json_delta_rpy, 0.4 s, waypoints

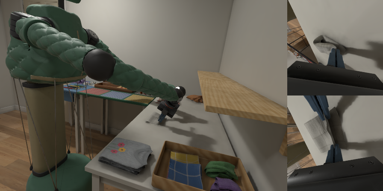R 768 83 811, -39 18 -91, 91 -9 -40, 2. L 772 180 813, -38 -50 -78, 91 -6 -40, 2. Base. Camera 931 -849 1213, -29 92 -25, 94 32 8

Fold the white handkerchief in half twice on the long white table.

{"right": {"position": {"x": 12.8, "y": 0.3, "z": 1.4}, "rotation": {"roll": 0.0, "pitch": 0.1, "yaw": -0.3}, "grip": 0.26}, "left": {"position": {"x": 14.6, "y": 1.0, "z": -0.4}, "rotation": {"roll": -0.2, "pitch": 0.1, "yaw": -0.5}, "grip": 0.25}}
